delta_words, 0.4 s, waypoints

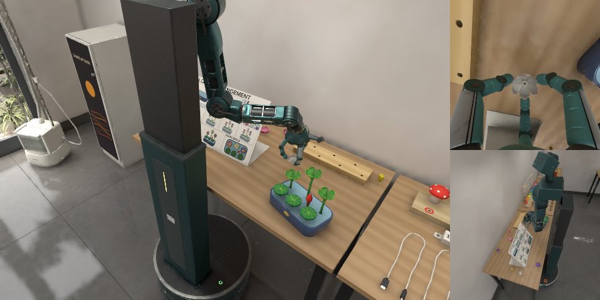R 301 780 973, 1 100 0, -79 1 -61, 47, tips 0 -33 152, 27 16 152, -27 16 152. Base. Camera 845, 1 61 80, 100 -1 0

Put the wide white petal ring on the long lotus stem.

R right 7 up 111 near 100 cw 2 close 14t500506498i491495497m510495497
